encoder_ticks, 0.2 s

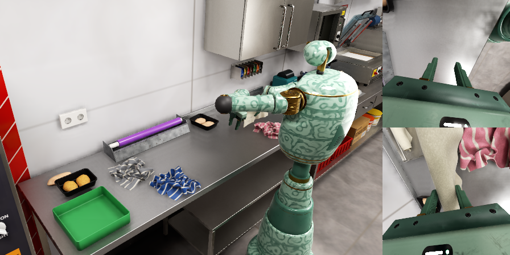R joints 60 33 -81 109 65 -99 16, 476 -117 149, 50 0 -87, -87 0 -50, 43. L joints 89 54 -104 127 97 -90 13, 372 215 198, 17 -1 -99, -99 -1 -17, 41. Torso joints 548. Base. Camera -696 1550 1105, 64 -60 -48, -67 -74 3
2728,2422,1132,3287,2784,921,2224,43,3060,2666,868,3495,3150,1020,2197,41,548,0,0,2048

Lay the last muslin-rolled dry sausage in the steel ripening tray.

2728,2421,1132,3288,2784,919,2226,40,3060,2667,868,3495,3149,1021,2197,41,548,1,-9,2048
